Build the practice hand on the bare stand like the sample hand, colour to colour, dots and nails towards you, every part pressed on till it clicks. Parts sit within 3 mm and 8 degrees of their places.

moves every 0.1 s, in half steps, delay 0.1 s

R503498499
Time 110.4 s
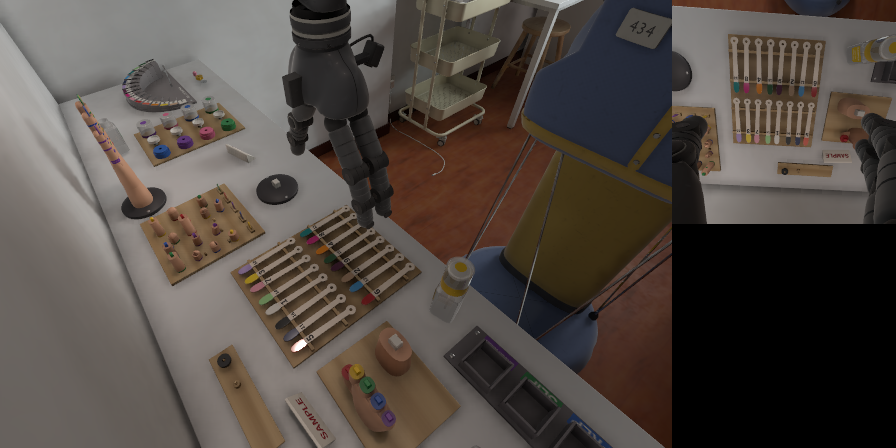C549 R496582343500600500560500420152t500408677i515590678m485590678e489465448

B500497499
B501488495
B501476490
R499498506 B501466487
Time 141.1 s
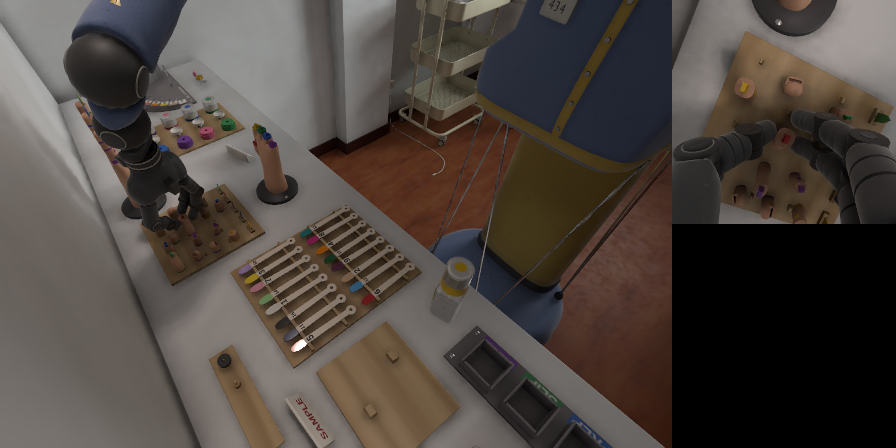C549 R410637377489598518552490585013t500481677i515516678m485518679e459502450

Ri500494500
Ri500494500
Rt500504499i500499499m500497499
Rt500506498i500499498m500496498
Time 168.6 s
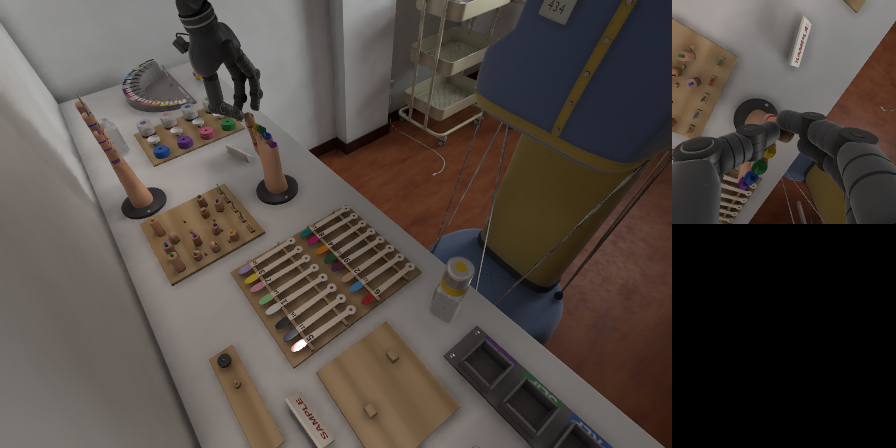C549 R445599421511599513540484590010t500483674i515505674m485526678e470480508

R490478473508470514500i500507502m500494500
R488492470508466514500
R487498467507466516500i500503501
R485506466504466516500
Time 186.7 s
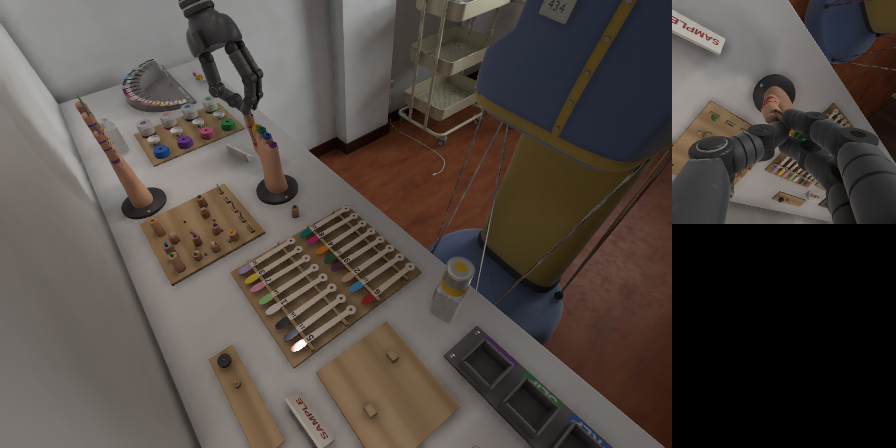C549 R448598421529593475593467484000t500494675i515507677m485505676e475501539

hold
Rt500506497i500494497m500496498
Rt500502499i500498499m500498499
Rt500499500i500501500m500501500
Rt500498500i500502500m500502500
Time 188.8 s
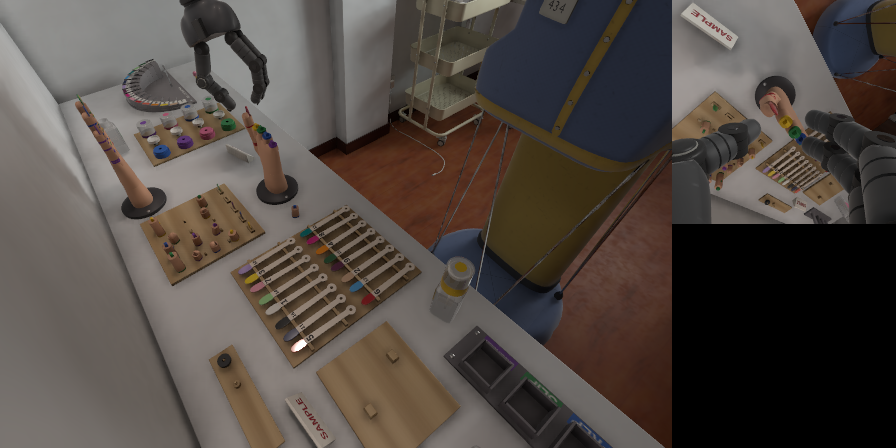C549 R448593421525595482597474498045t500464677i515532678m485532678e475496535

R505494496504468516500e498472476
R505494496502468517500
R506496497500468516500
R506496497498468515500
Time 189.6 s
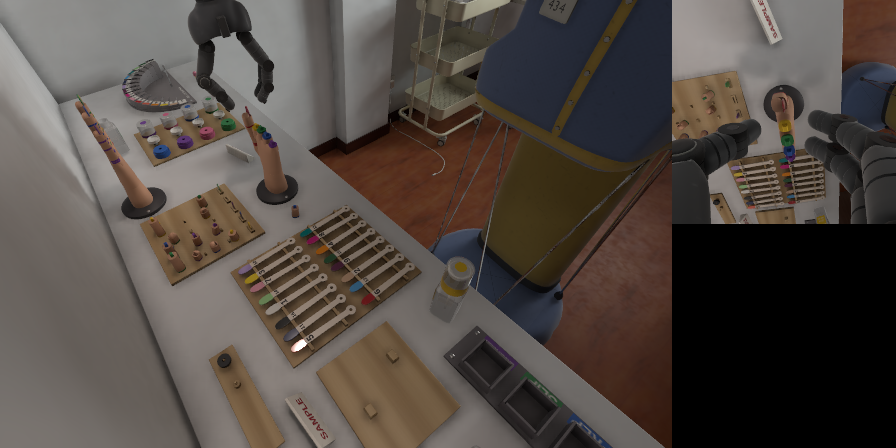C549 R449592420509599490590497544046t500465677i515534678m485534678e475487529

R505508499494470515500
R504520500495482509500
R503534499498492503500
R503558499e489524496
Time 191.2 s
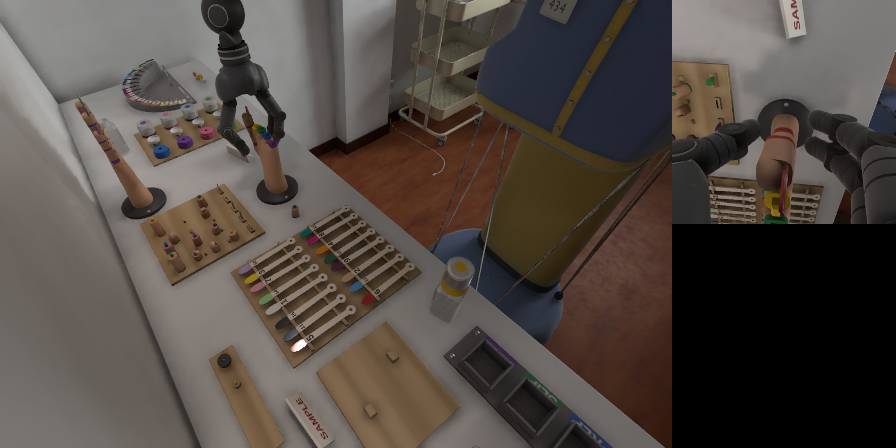C549 R450621418506599485580505560047t500465677i515534678m485534678e470504532

R510518487482500483500e504556533
R507512492488498489500
R505506496
R505506496
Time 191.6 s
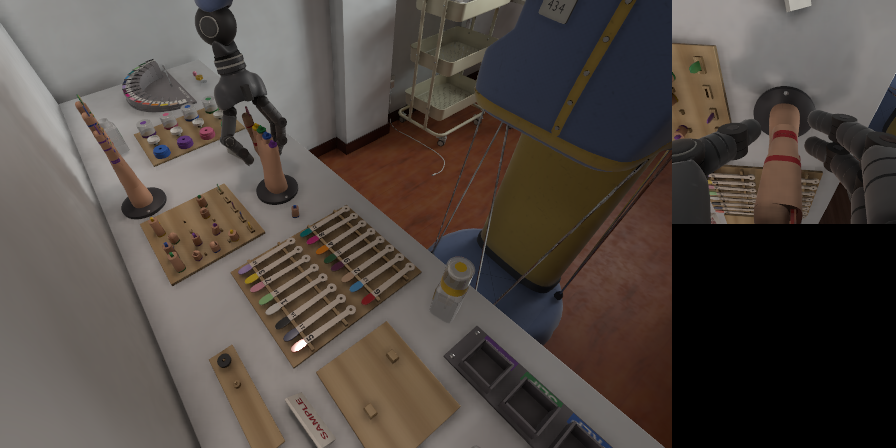C549 R452625416516596476580502560047t500465677i515534678m485534678e471514537

R504506498
R505504499
R508502498
R509502496
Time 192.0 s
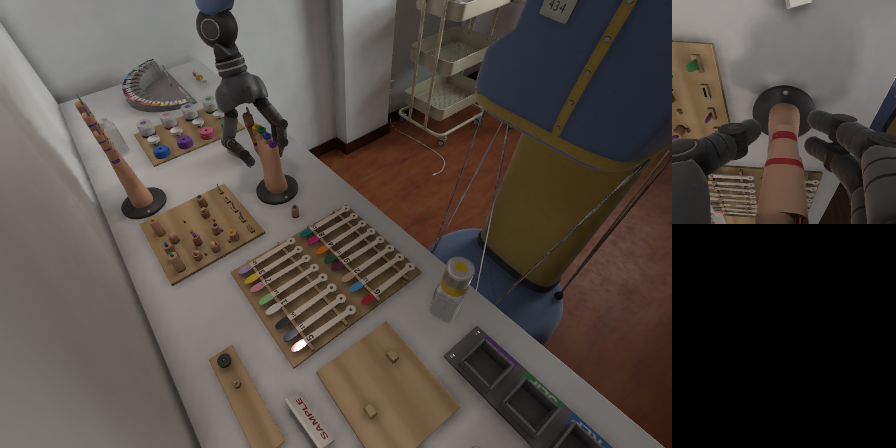C549 R452626416516596475580502560047t500465677i515534678m485534678e470514537

R509502496
hold
hold
hold
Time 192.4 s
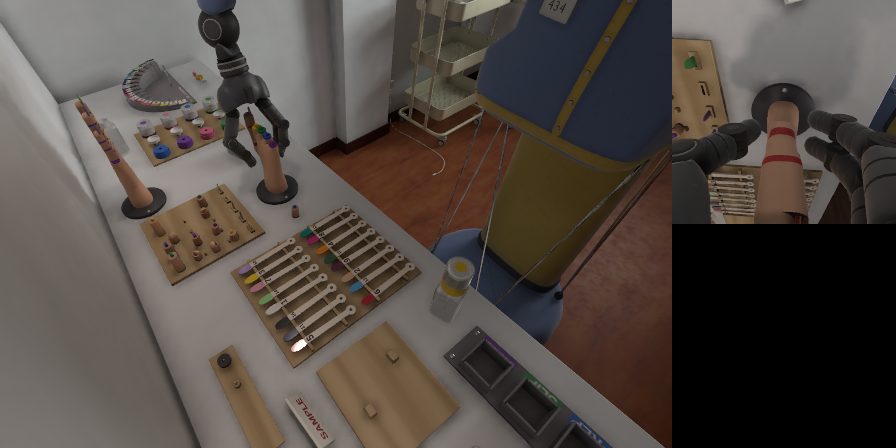C549 R453626415516596475580502560047t500465677i515534678m485534678e470514536

R504500500
R504498500
R503494499
R501488503504500505500
R499484506508500507500
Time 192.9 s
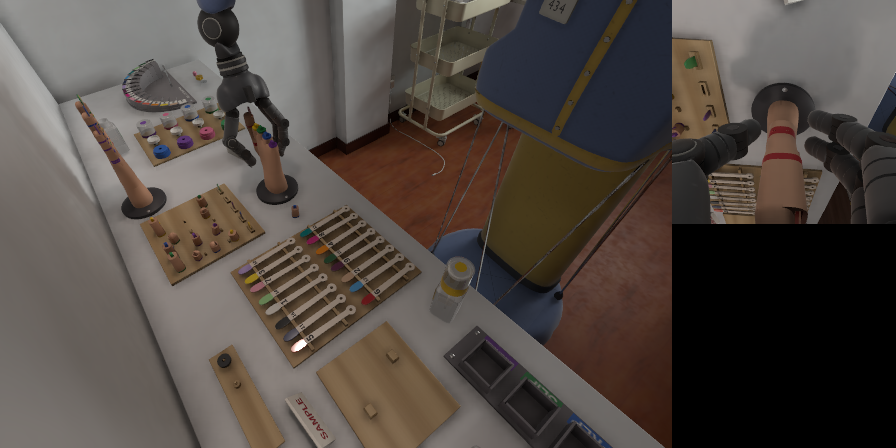C549 R453625415516596476580502560047t500465677i515534678m485534678e470514537

R498478508511500509500
R494476510515502511500
R494478510513502510500
R496482507509500508500
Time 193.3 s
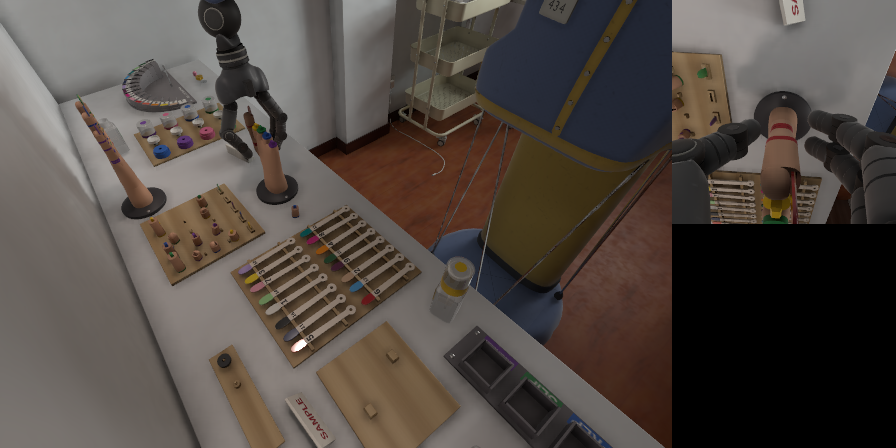C549 R451621418509598484580503559047t500465677i515534678m485534678e470510534

R498488503507500504500
R502494501503500502500
hold
hold
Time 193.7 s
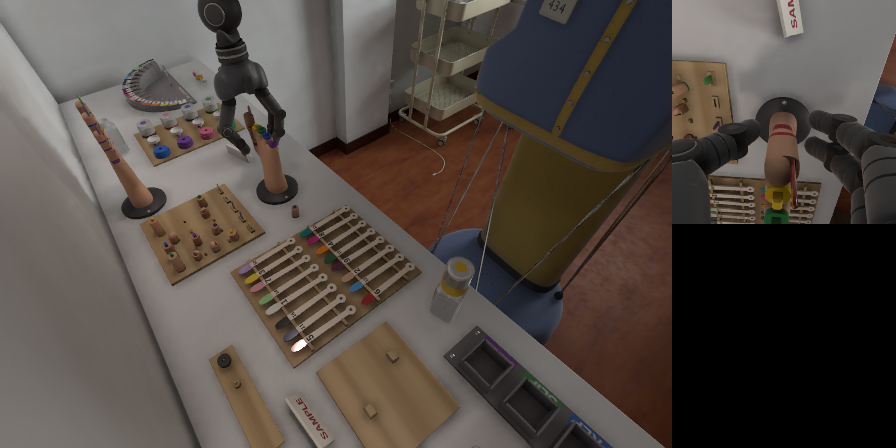C549 R451620419506599487580503560047t500465677i515534678m485534678e469508531

R502506492490500501500
R503516488481500501500
R503520488477500500500
R503518488477500500500
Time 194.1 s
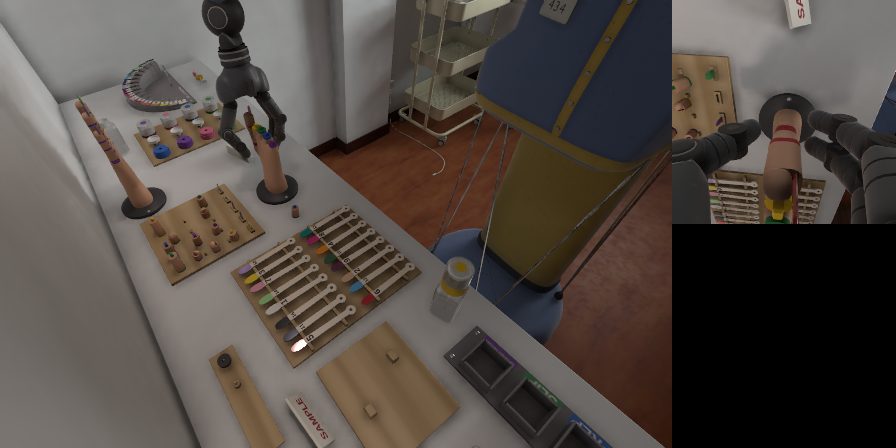C549 R450622417506598479580508559047t500465677i515534678m485534678e471511536

R502514489486500501500e513522533
R503508495495500501500
R502506497
R503506499
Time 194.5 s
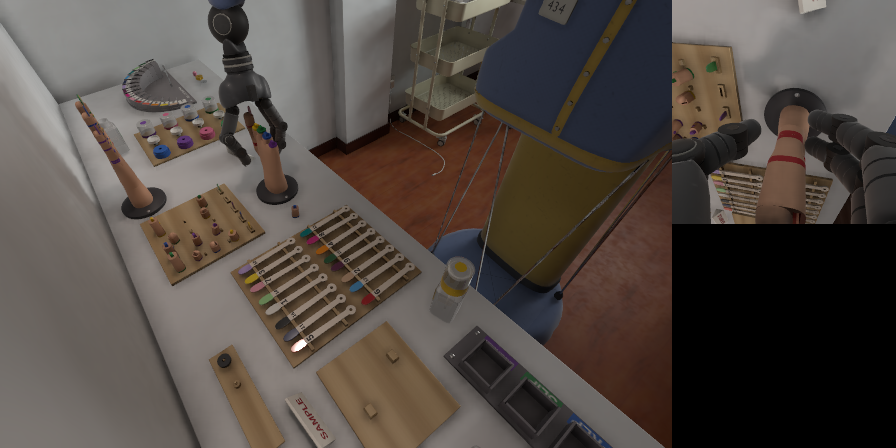C549 R450625415506595471580513558047t500465677i515534678m485534678e473516541

R504504498
R503502495
R503502495
R504502493
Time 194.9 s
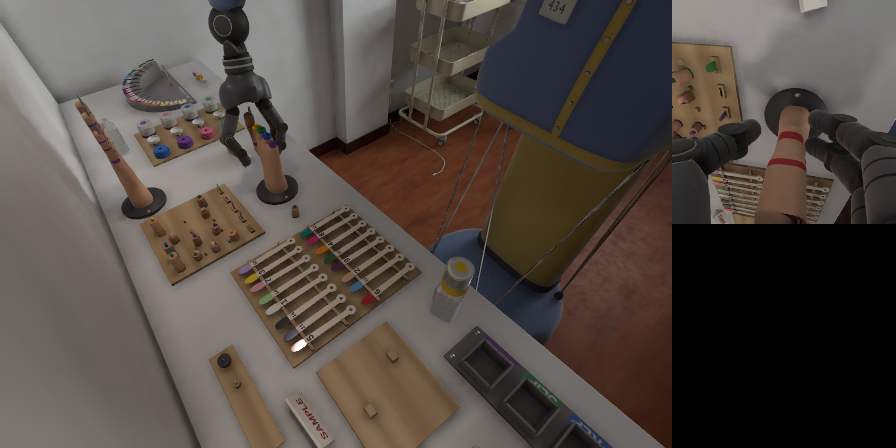C549 R450626415506595470580513558047t500465677i515534678m485534678e473516541

R503502495
Rm500499500
Rm500498500
hold
R503498499
R503494499m500497500
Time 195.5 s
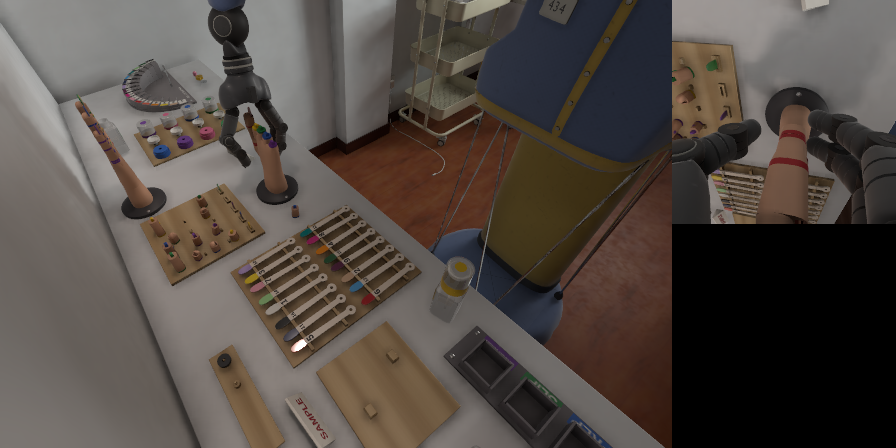C549 R450626414506595470580513558047t500465677i515534678m485535678e472516541

R502490504504500500500
R502484508511500502500
R501478510514502504500m500497499
R500476512519502504500m500500499
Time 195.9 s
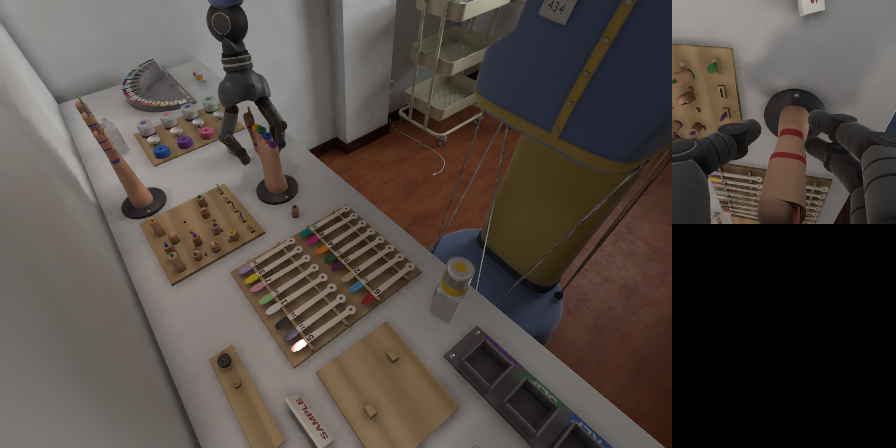C549 R450624415505596474580512559046t500465677i515534678m485533678e472514539

R499478513517500503500m500501500
R501482510513500501500
R501488505509500501500
R502494501
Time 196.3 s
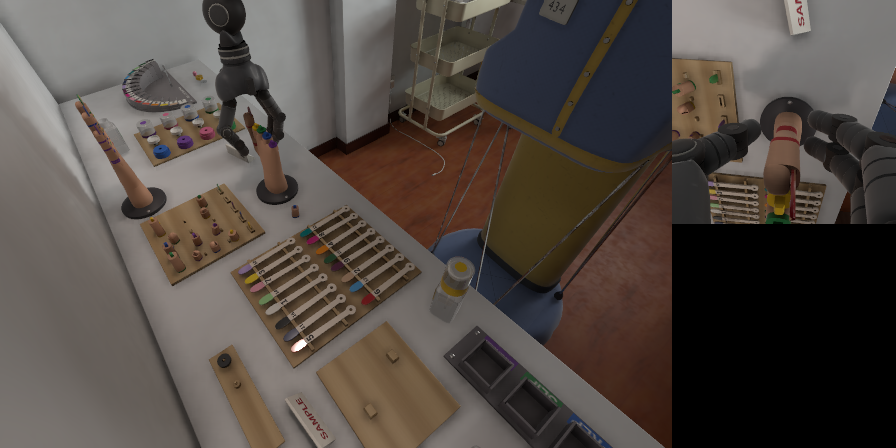C549 R450620418503599484580507559046t500465677i515534678m485533678e470509534

hold
hold
R504508500
R503520502502500501500e496506495
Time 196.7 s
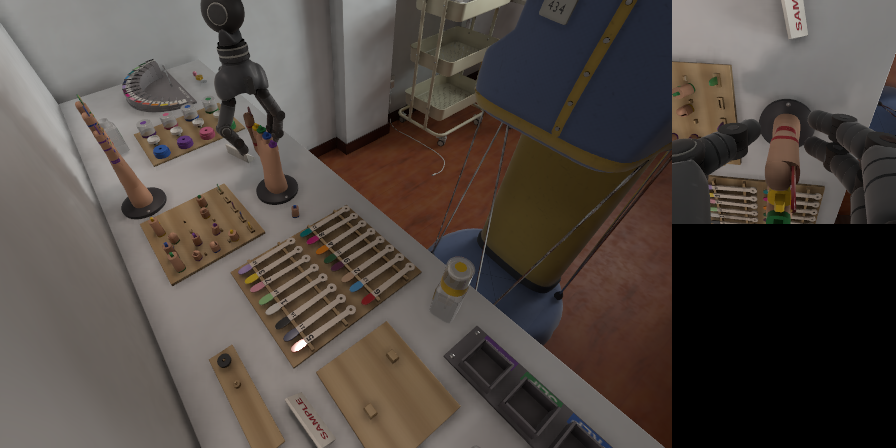C549 R450620418503599486580506559046t500465677i515534678m485533678e470508532

R502526504e496508495
R502522501502500501500
R503516502
R504510500
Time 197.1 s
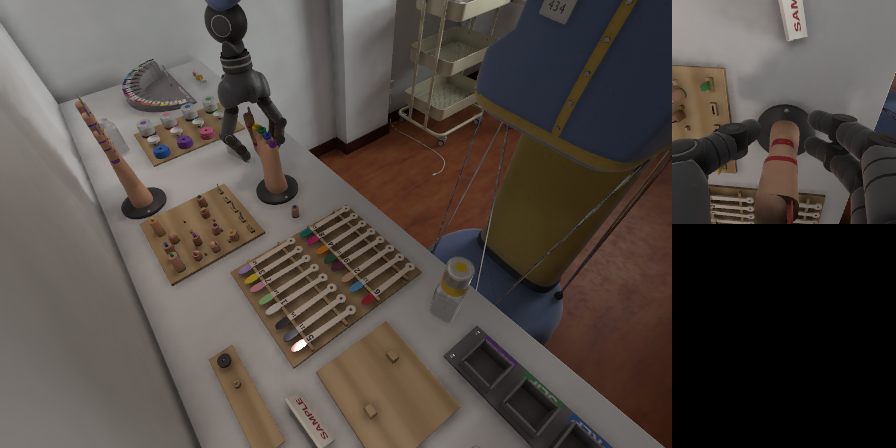C549 R450625419503599487580505560046t500465677i515534678m485533678e469509531

R504508500
R503510499
R503512499
R503514499
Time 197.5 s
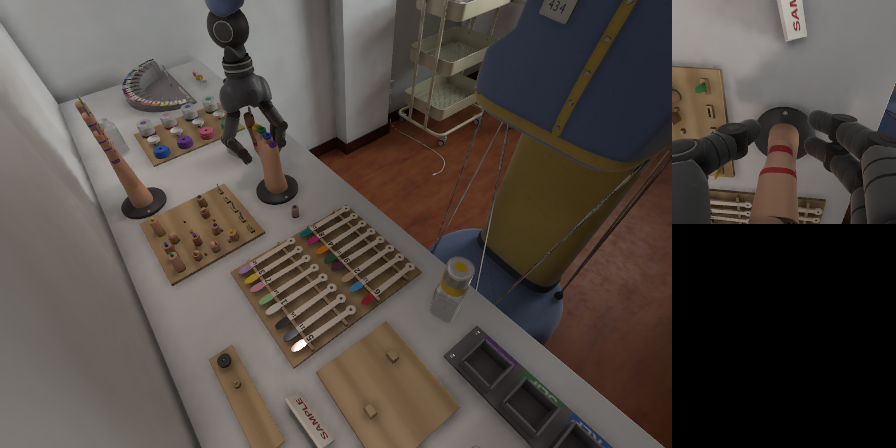C549 R450627419503599487580505560046t500465677i515534678m485533678e468510531

R501516498
hold
R504514498
R505512496
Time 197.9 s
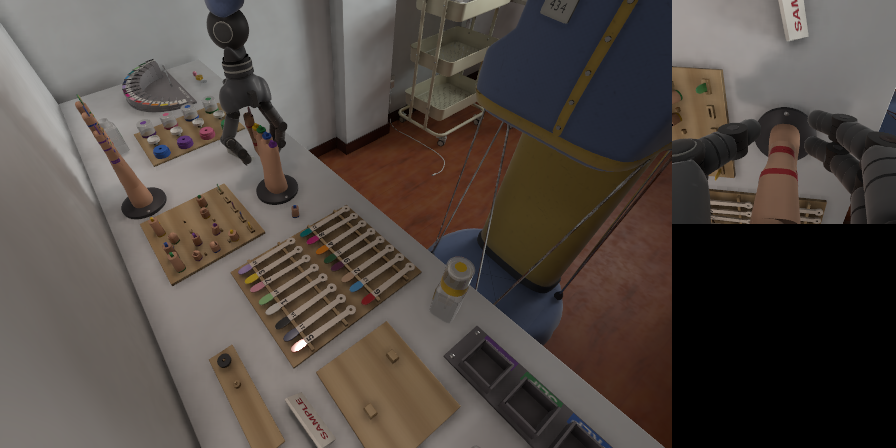C549 R450627419502599487580506560046t500465677i515534678m485533678e468511531

R504504498
R503492499
R503482499
R504472498
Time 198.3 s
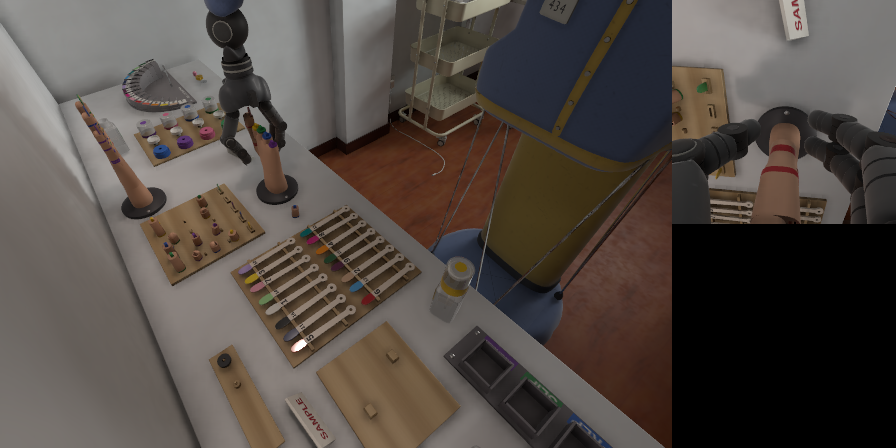C549 R450627419503599487580505560046t500465677i515534678m485533678e468510531

R505464499
R504466500e505484503
R502480501
hold
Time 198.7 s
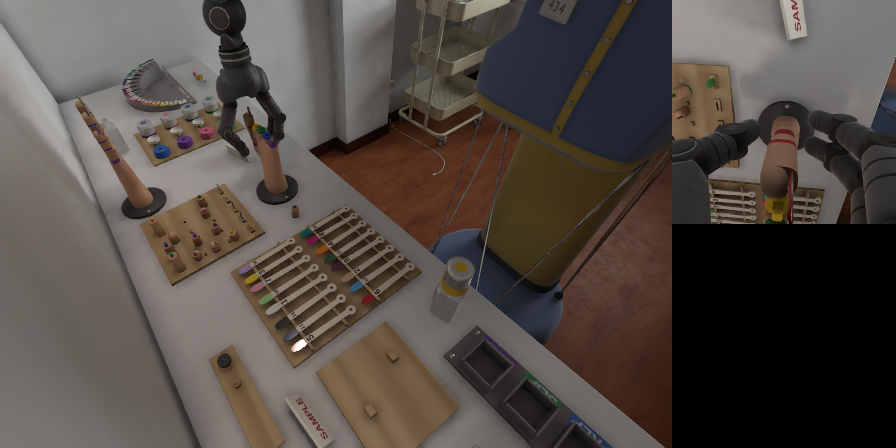C549 R450621419503599487580505560046t500465677i515534678m485533678e469508531

R503498499
hold
hold
hold
R503482499
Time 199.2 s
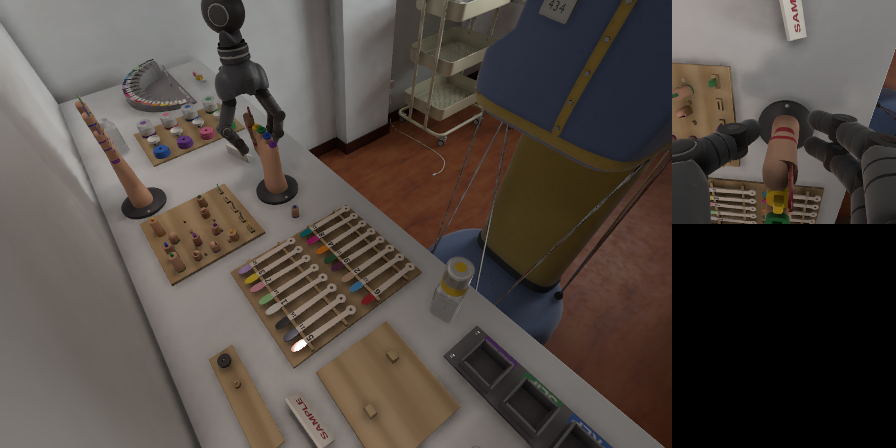C549 R450620419503599487580505560046t500465677i515534678m485533678e469507531

R503464499
R503438499
R503416499t500505500i500495500m500496500
R503402499t500512500i500487500m500488500e516458505
